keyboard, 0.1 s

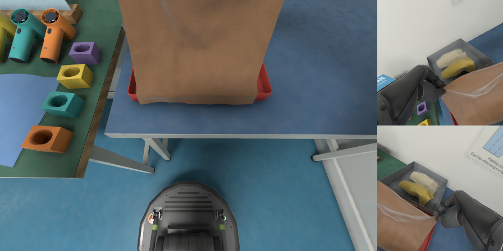R 153 54 311, -21 98 0, -1 0 100, 0, tips 14 39 125, 24 47 125, 7 48 125, -10 43 56, -22 42 51. L -99 55 309, 20 98 0, 1 0 -100, 0, tips 16 -42 124, 24 -49 125, 6 -45 124, -10 -43 56, -22 -42 51. Base. Head 0 45. Camera 1085, 0 92 39, 100 0 0

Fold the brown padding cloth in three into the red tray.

R> f5 w6 L> f5 w6
